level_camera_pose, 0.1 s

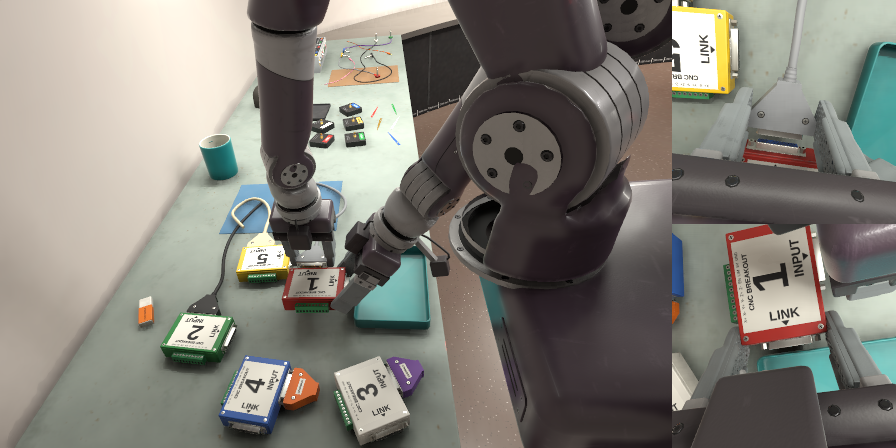R -35 494 485, -58 82 6, 11 0 99, 69. L -90 496 562, 2 98 21, 99 1 -12, 54. Camera 555, -6 61 79, 100 10 0
R491624371442582506511500599069 L478624390502598521599501488054

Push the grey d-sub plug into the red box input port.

R491623371442581506511500599059 L477624390502598521599501487044
